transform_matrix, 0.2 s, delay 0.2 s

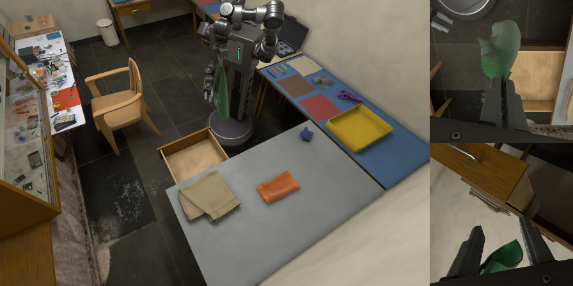R 282 -96 760, 83 50 -24, -51 50 -70, 44. L 431 111 1283, 0 0 -100, 64 77 0, 4. Base. Camera 1360 685 2038, -47 -31 -83, -56 83 1
right matrix: 0.229 -0.506 0.832 0.282 -0.703 0.505 0.501 -0.096 -0.673 -0.699 -0.240 0.760; gripper: 0.044
left matrix: -0.767 0.642 0.004 0.431 0.642 0.767 0.002 0.111 -0.002 0.004 -1.000 1.283; gripper: 0.004
base: 0.000 0.000 0.000

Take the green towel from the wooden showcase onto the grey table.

right matrix: 0.229 -0.505 0.832 0.282 -0.703 0.505 0.501 -0.096 -0.673 -0.700 -0.240 0.760
left matrix: -0.769 0.639 0.004 0.430 0.639 0.769 0.002 0.113 -0.002 0.005 -1.000 1.284; gripper: 0.000
base: 0.000 0.000 0.242
